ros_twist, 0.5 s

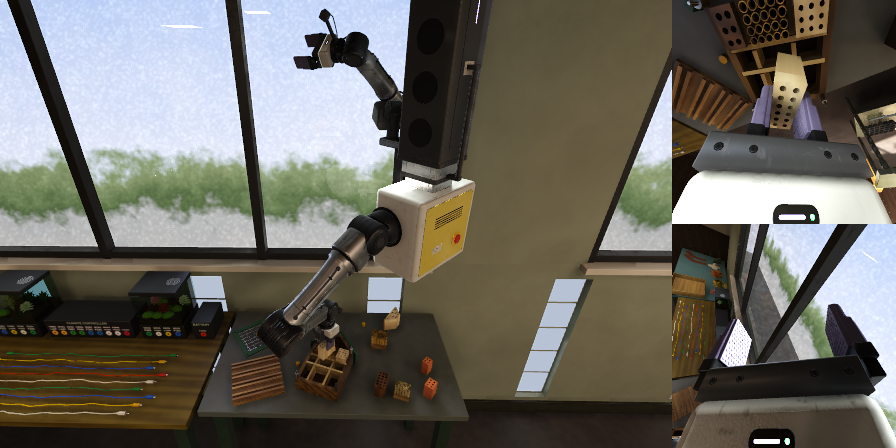R 400 175 1212, 90 44 -1, 36 -72 59, 94. L 190 280 183, 0 0 -100, -99 -13 0, 28. Base. Camera -566 891 1189, 67 -59 -44, -66 -75 0

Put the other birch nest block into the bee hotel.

right_twist: {linear: {x: 0.000, y: 0.000, z: 0.000}, angular: {x: 0.00, y: 0.00, z: 0.00}}
right_gripper: {position: 0.094}
left_twist: {linear: {x: 0.058, y: 0.132, z: -0.038}, angular: {x: 0.00, y: 0.00, z: 0.61}}
left_gripper: {position: 0.000}
cmd_vel: {linear: {x: 0.000, y: 0.000}, angular: {z: 0.000}}
